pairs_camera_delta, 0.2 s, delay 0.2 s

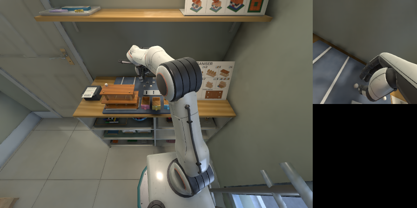R -118 -214 876, 0 65 76, 14 -75 64, 19, tips 21 47 176, 34 87 178, 9 87 178, -14 57 94, -30 55 85. Base. Camera 655, 0 -64 -77

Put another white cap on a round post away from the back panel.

position x=+6 y=+24 z=+41 rotation rx=+0.4 ry=+0.9 rz=+0.9 grip=+1 thumb thumb_x=+0 thumb_y=+0 thumb_z=+0 index index_x=+0 index_y=+1 index_z=+0 middle middle_x=+0 middle_y=+0 middle_z=+0 ring ring_x=+0 ring_y=+0 ring_z=+0 little little_x=+0 little_y=+1 little_z=-1 | base forward=+0 left=+0 turn_left=+0.0
